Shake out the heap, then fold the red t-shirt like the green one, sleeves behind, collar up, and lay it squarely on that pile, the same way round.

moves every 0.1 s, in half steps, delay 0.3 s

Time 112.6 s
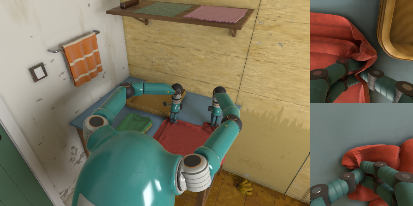C537 R584730497496600496491496400000t500495643i512506644m488505645e581664425 L523728509497600493540507591000t500505642i512494644m488493645e452661499

R493460479507514495500 L495482489507500495500
R491464474507514497500 L495482489507500495500
R486466469507512497500 L494482487508500494500
R485468465505512498500 L493484484508500494500
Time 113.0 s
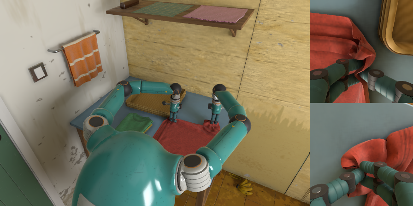C537 R582721494499600502482502402000t500496643i512506644m488505645e588659418 L523724507500600500540500592000t500505642i512494644m488494645e449658500

R484472463506512499500 L490486482507500495500
R483478462506512499500 L490488482505500498500
R482480460505510498500 L493490484507500497500
R483482457505510498500 L492492482507500497500
